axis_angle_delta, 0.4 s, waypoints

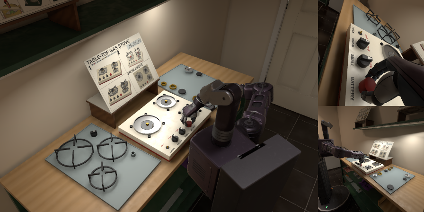R 450 -202 873, 0 -1 -100, 24 97 -1, 24, tips 12 22 104, 20 58 106, 5 59 105, -8 34 54, -18 33 49. Base. Camera -372 504 1873, 65 -41 -64, -53 -85 0

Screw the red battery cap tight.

position: 0.0 0.1 0.0; rotation: 0.01 0.00 -1.00 38.9; gripper: 0.9; thumb: 0.3 1.7 -0.5; index: -0.1 -0.9 -0.3; middle: 0.0 -1.0 -0.3; ring: 0.0 0.0 -0.3; little: 0.0 0.0 -0.3
base: 0.0 0.0 0.0
